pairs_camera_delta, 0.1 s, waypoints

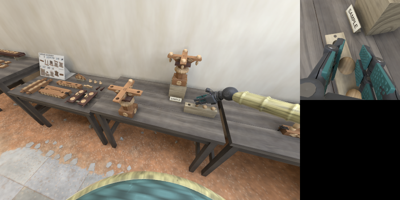R 387 4 896, -48 18 86, 72 -46 51, 30. Base. Head 9 43. Camera 734, 0 -74 -68

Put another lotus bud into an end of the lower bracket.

position x=-10 y=-37 z=-34 rotation rx=+0.1 ry=+0.0 rz=-0.1 grip=-10 | base forward=+0 left=+0 turn_left=+0.0 | head pan=-0.2 tilt=+0.0
